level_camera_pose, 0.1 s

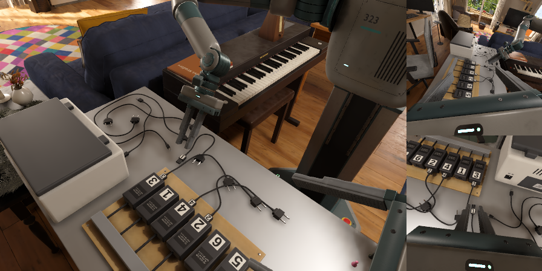R -38 578 572, -34 81 -48, -81 0 58, 24. L 125 338 182, -62 48 63, 53 -34 78, 128. Camera 647, 3 69 72, 100 -4 0
R490645393466581452419500558024 L531585295438548563553466578128

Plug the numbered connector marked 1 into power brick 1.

R491645395467581451418500557024 L531585295438547563553466578128
